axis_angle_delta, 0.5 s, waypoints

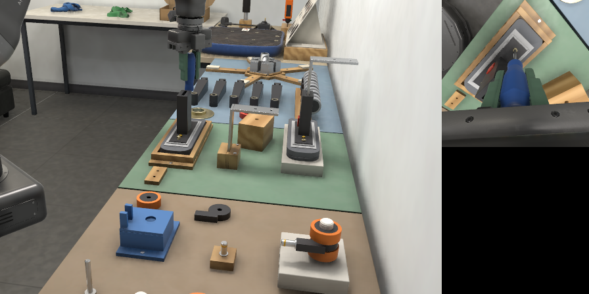R 642 -36 938, 0 0 -100, 99 -10 0, 27. Base. Camera -200 -957 1267, 67 63 -40, 70 -72 3

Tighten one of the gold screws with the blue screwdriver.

position: -0.1 0.1 -0.2; rotation: 0.00 -0.01 -1.00 66.3; gripper: 0.0
base: 0.0 0.0 0.0
